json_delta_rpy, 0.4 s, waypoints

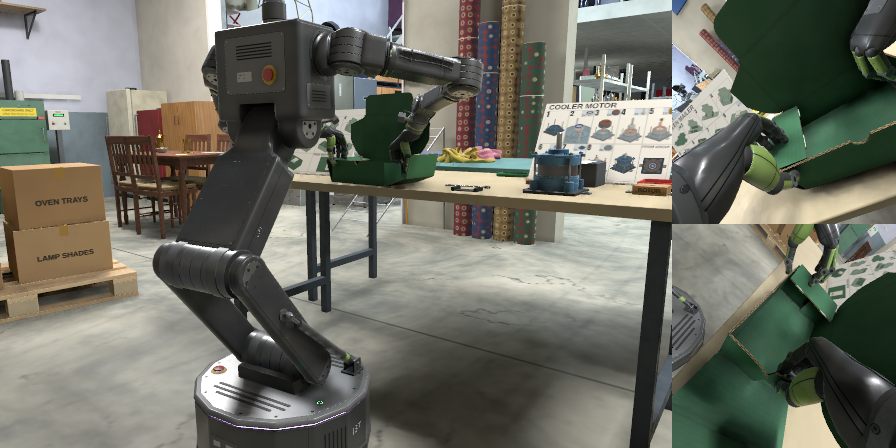R 477 -161 828, 4 -13 -99, 20 97 -12, 0, tips 16 39 123, 23 52 124, 3 51 123, -12 51 120, -23 48 108. L 443 73 863, 30 -3 -95, -95 8 -30, 49, tips 16 -18 125, 21 -77 125, 4 -85 125, -13 -81 122, -28 -79 110. Base. Camera -1125 -916 968, 83 53 -18, 54 -84 -1

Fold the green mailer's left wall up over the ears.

{"right": {"position": {"x": -3.0, "y": -3.1, "z": -12.1}, "rotation": {"roll": -0.3, "pitch": 1.8, "yaw": -0.3}, "thumb": {"thumb_x": 4.3, "thumb_y": 33.0, "thumb_z": -16.9}, "index": {"index_x": -3.0, "index_y": -15.3, "index_z": -7.6}, "middle": {"middle_x": 1.3, "middle_y": -7.1, "middle_z": -2.8}, "ring": {"ring_x": 0.2, "ring_y": -1.1, "ring_z": -0.4}, "little": {"little_x": -4.2, "little_y": 0.3, "little_z": 0.3}}, "left": {"position": {"x": 3.0, "y": -0.3, "z": -13.8}, "rotation": {"roll": 0.4, "pitch": 2.4, "yaw": -0.5}, "grip": 0.50, "thumb": {"thumb_x": -0.3, "thumb_y": 1.4, "thumb_z": -0.9}, "index": {"index_x": 0.0, "index_y": -1.9, "index_z": 0.0}, "middle": {"middle_x": 0.8, "middle_y": 5.9, "middle_z": 0.0}, "ring": {"ring_x": 0.0, "ring_y": 5.7, "ring_z": 0.1}, "little": {"little_x": -0.1, "little_y": 0.7, "little_z": 0.0}}, "base": {"forward": -0.1, "left": 0.1, "turn_left": 0.0}}
